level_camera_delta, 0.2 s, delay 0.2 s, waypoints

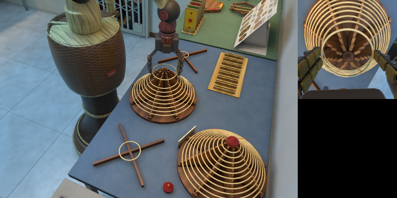R 70 655 781, 0 100 0, -100 0 2, 112. Base. Camera 825, 0 73 68, 100 0 0

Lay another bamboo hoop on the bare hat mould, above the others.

R498522499500500500492
